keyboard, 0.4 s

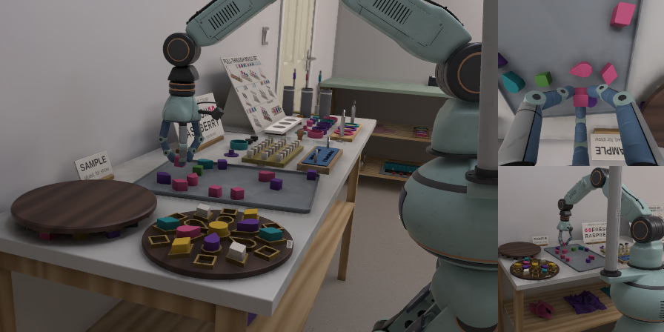R -146 300 1102, 0 100 0, -74 0 -67, 23, tips 0 -20 146, 17 9 147, -17 10 146. Base. Camera 365, 1 27 96, 100 -5 0

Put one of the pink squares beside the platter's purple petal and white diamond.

> d18 r11 s76 q2 x15
